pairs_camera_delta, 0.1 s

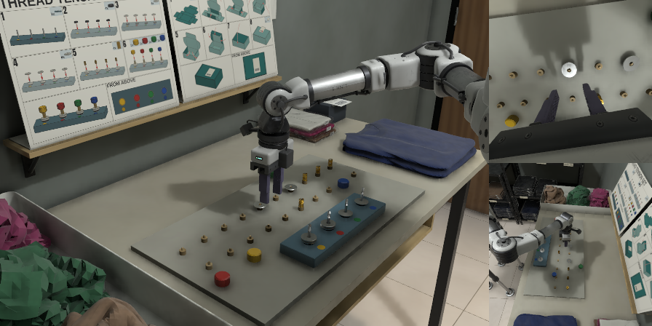R 61 69 1160, -1 92 40, 55 -33 76, 46. Base. Camera 597, 0 -92 -40

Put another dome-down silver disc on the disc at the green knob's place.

position x=-19 y=-3 z=+18 rotation rx=+0.4 ry=+2.4 rz=+1.3
